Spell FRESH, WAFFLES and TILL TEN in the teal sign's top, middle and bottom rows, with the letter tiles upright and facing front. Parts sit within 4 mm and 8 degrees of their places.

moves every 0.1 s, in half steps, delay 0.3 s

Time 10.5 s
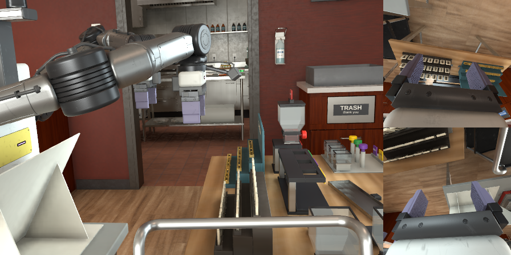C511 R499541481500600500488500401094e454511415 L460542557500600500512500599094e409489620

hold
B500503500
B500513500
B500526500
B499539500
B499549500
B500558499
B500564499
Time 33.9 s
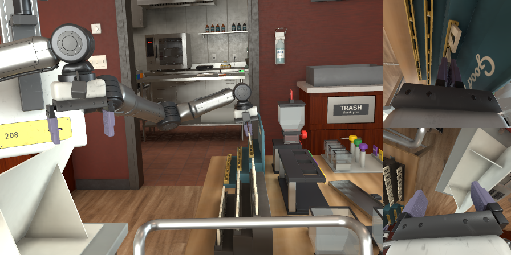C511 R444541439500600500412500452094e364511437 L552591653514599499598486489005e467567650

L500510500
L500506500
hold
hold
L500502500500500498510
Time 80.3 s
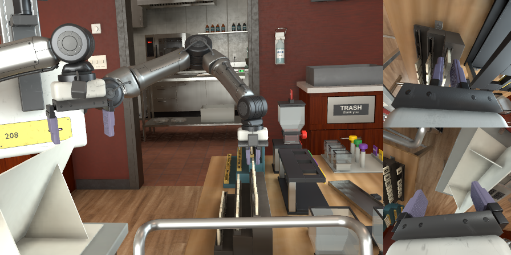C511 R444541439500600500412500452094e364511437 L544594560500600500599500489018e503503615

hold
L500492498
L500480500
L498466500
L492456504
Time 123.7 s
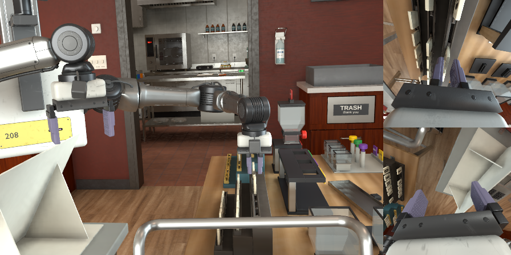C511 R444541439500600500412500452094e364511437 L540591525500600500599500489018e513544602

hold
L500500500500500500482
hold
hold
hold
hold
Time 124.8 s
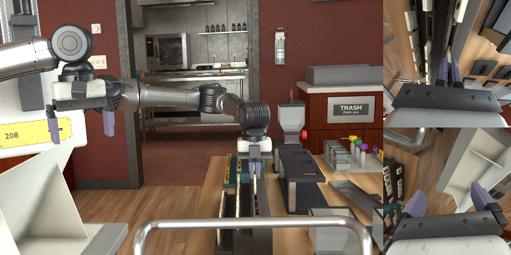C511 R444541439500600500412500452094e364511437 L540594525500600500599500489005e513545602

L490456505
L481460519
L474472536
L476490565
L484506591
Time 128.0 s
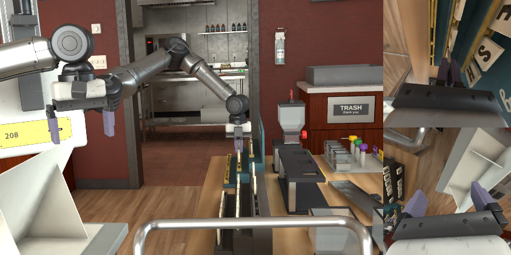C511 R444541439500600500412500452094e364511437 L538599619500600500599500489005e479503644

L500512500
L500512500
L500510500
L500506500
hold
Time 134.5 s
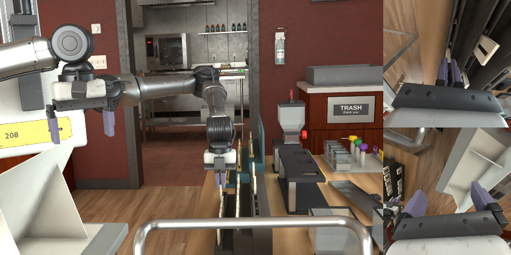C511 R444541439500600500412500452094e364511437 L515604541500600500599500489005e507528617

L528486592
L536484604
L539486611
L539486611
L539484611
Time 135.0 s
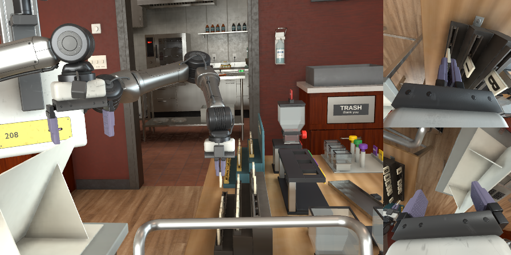C511 R444541439500600500412500452094e364511437 L517600558500600500599500489005e500516626

L539484611
L539484611e454474533
L538488605e460486532
L532494594
L528504574
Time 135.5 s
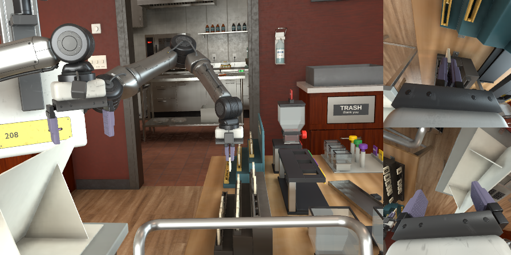C511 R444541439500600500412500452094e364511437 L527596587500600500599500489005e487501636

L525514554
L518518531
L511514513
L506508502
L502506500
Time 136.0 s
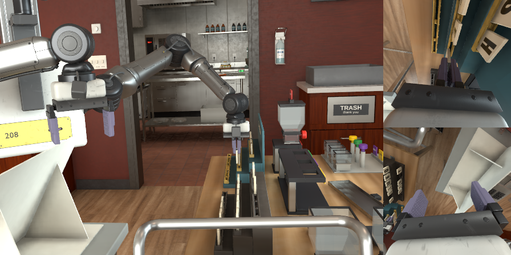C511 R444541439500600500412500452094e364511437 L535597607500600500599500489005e481501641

L502504500
L500502500
hold
hold
L500502500
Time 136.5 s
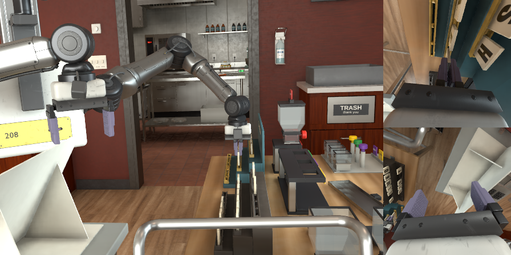C511 R444541439500600500412500452094e364511436 L536599607500600500599500489005e482502641

L502506500
L502510500
L502512498
L500512498
L500512500
L500512502
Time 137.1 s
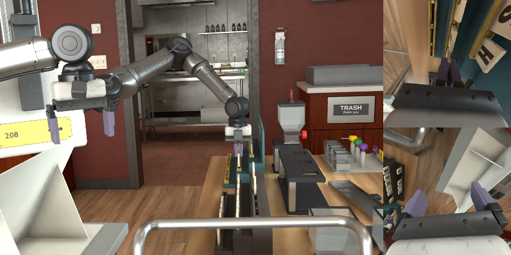C511 R444541439500600500412500452094e364511437 L536600607500600500599500489005e482503641

L500512500
L500510500
hold
hold
L500500500500500500513
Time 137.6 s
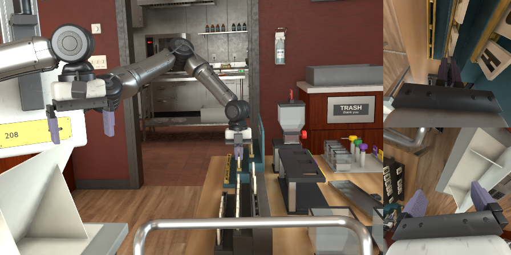C511 R444541439500600500412500452094e364511437 L536603607500600500599500489005e484504640

hold
hold
hold
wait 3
L500490500
L500476500
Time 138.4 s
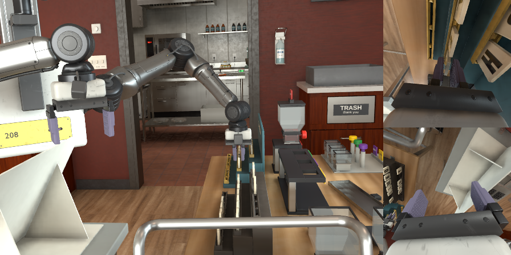C511 R444541439500600500412500452094e364511436 L536604607500600500599500489018e484504640

L496462500
L488454499
L479462487
L472482470
L470502440
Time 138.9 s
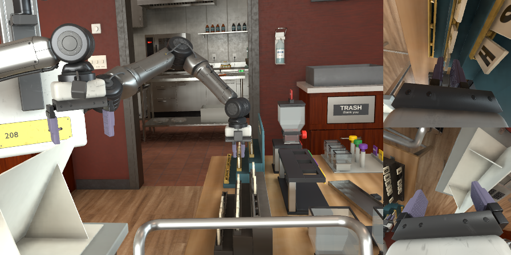C511 R444541439500600500412500452094e364511436 L536599607500600500599500489018e482502641

L471512416
L474516398
L475516388
L473516384
L473518384
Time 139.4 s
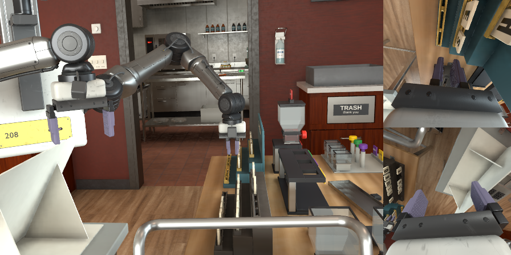C511 R444541439500600500412500452094e364511437 L530595596500600500599500489018e482499639

L475518386
L475518386
L475516386
L475516384
L475518388
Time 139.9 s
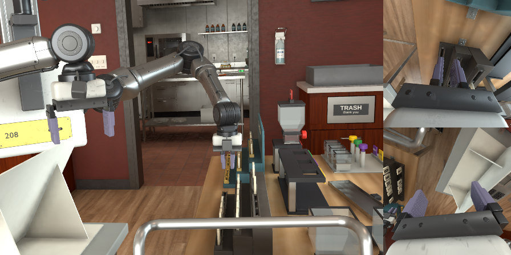C511 R444541439500600500412500452094e364511437 L522600564500600500599500489018e498512627

L477522392
L481522411
L490520431
L499514458
L501510482
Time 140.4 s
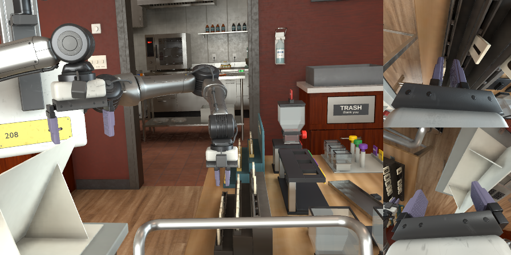C511 R444541439500600500412500452094e364511437 L516605535500600500599500489018e510536611

L502506496
L502504498
hold
hold
hold
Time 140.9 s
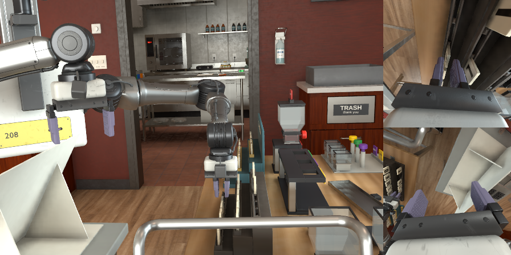C511 R444541439500600500412500452094e364511437 L516608528500600500599500489018e511542607

hold
L500514502
L500528502
L498530502
L500520500
hold
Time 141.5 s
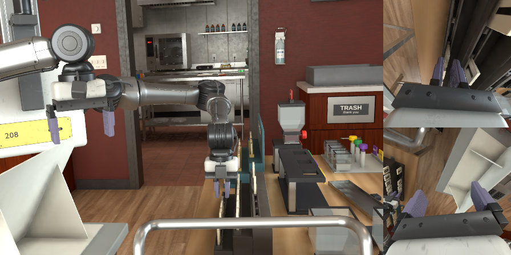C511 R444541439500600500412500452094e364511436 L516609528500600500599500489018e511542606

L502502500
L500500500
L500500500500500500482
hold
L500500500
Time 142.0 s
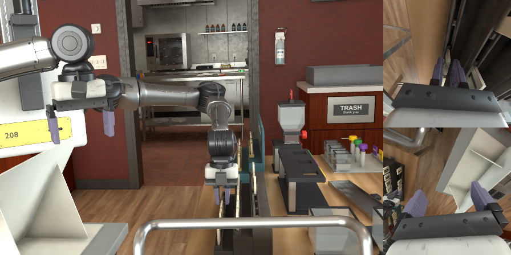C511 R444541439500600500412500452094e364511436 L516613528500600500599500489018e511544606

hold
hold
hold
L500494500
L500484500
L498470500
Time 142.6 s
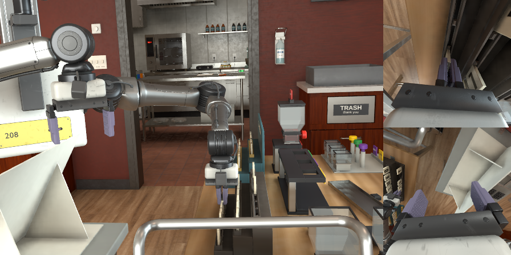C511 R444541439500600500412500452094e364511436 L516613528500600500599500489005e511544606

L494458502
L486456507
L475462516
L476476535
L487490555
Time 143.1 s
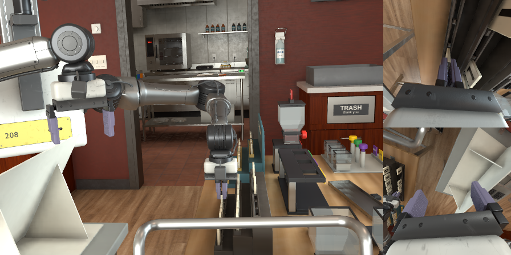C511 R444541439500600500412500452094e364511436 L515607528500600500599500489005e511540608

L499498578
L510500597e462420566
L513502611e454412563
L515500617e446412561
L517500617e447412547
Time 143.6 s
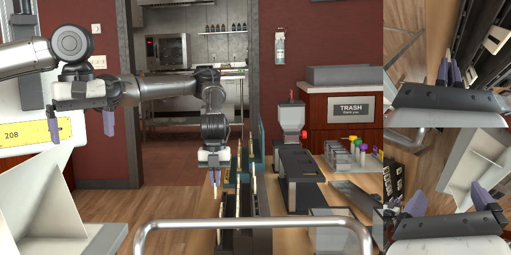C511 R444541439500600500412500452094e364511437 L512602541500600500599500489005e506525619

L517500617e445426541
L517500617e446434539
L517500619
L517500617
L517500617
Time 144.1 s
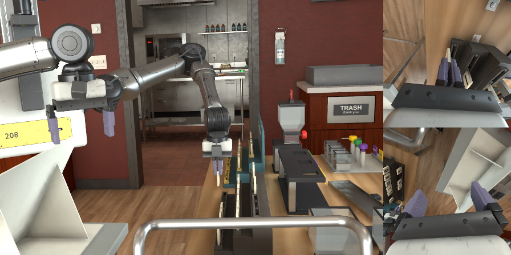C511 R444541439500600500412500452094e364511437 L515603568500600500599500489005e494507630

L517500617
L517500617
L517500617e456496533
L517500617e456506537
L515500617
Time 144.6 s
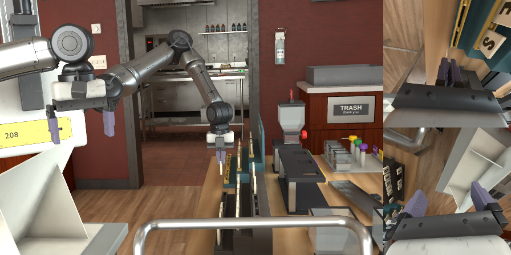C511 R444541439500600500412500452094e364511437 L519603599500600499599500489005e481496638

L515500619
L517502617
L517500617
L517500617
L517500619
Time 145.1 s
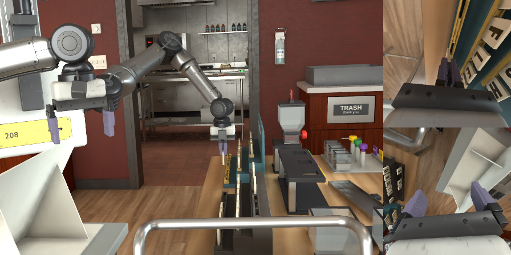C511 R444541439500600500412500452094e364511437 L524603633500600499599500489005e468499649

L517500617
L515500615
L515504609
L514508597
L515514577
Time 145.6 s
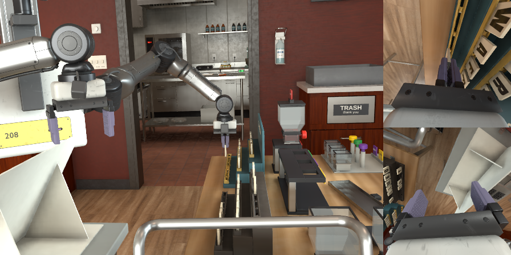C511 R444541439500600500412500452094e364511437 L528603660500600499599500489005e463507655

L515520555502500498500
L514522531
L509516513
L506510502
L504506500
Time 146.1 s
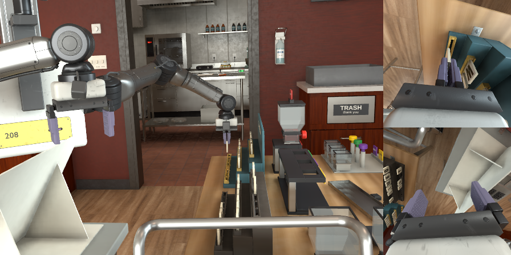C511 R444541439500600500412500452094e364511437 L531606683500600499599500489005e464520658

hold
hold
L500500500
hold
hold
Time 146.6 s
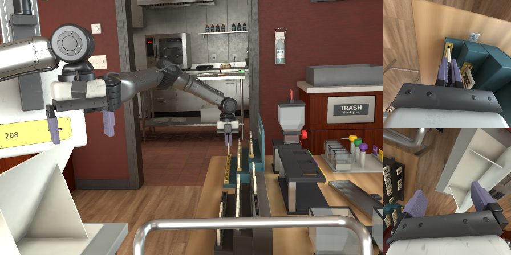C511 R444541439500600500412500452094e364511437 L532609685500600500599500489005e466523657

L502502500
L502506498
L502510498
L500512500
L500512500
L500512500
L500512500
L500512500
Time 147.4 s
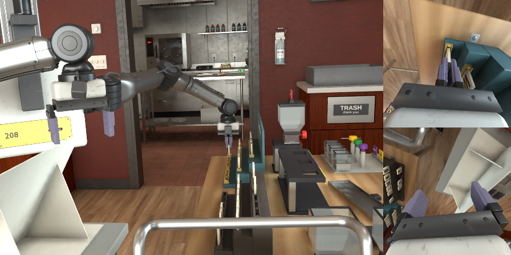C511 R444541439500600500412500452094e364511437 L533611685500600500599500489005e466525657

L500510500
hold
hold
L500502500500500500513
hold
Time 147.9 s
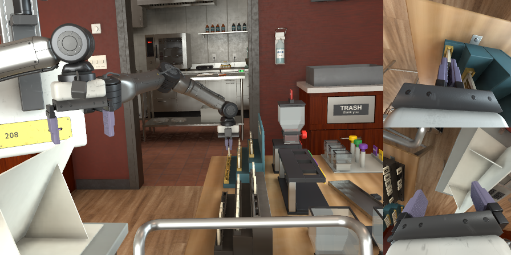C511 R444541439500600500412500452094e364511437 L533613685500600500599500489005e467527657

hold
hold
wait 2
L502496500
L500482500e502482498
L498468500
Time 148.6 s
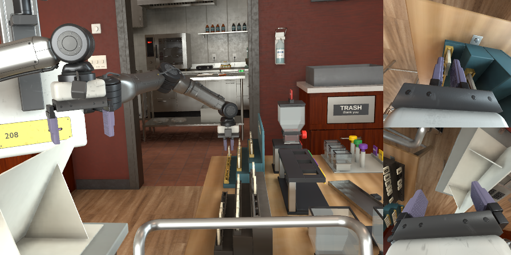C511 R444541439500600500412500452094e364511437 L533614685500600500599500489018e467527657

L492456500
L486454495
L479468485
L478484465
L484492441
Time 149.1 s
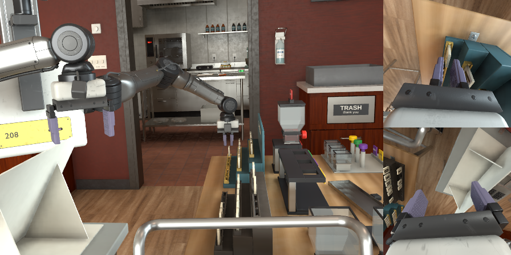C511 R444541439500600500412500452094e364511437 L532607684500600500599500489018e466522657

L493492419
L498492400e509450483
L499492388e517450477
L499492382e522452473
L499492380
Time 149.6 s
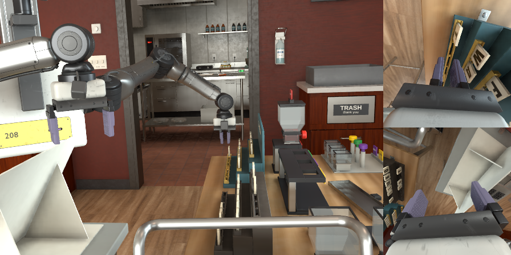C511 R444541439500600500412500452094e364511437 L528602671501600500599500489018e461512657

L497490380
L497490382
L499490382
L499492382
L499492382
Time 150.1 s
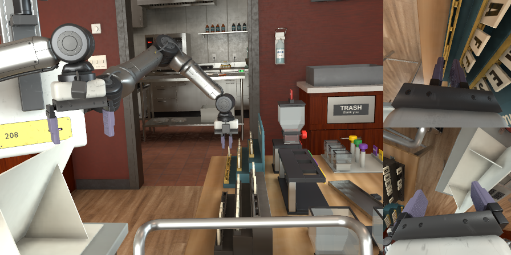C511 R444541439500600500412500452094e364511437 L528600640500600500599500489018e467500650

L499492382
L499490382
L497490382
L497490382
L499492382
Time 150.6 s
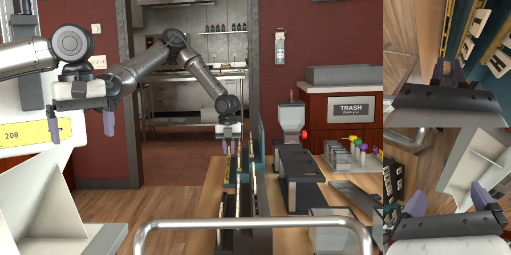C511 R444541439500600500412500452094e364511437 L528597606501600500599500489018e479495639

L499492382
L499492382
L497490384
L499492388
L500498400
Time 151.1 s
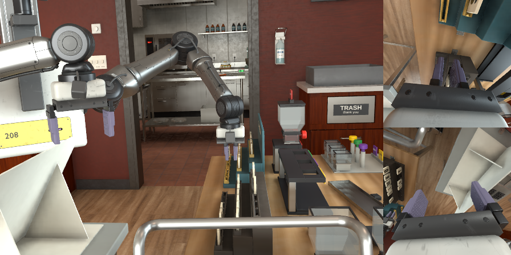C511 R444541439500600500412500452094e364511437 L527595576500600500599500489018e491500631

L505506418
L512514443
L514518463
L513516483
L508510495
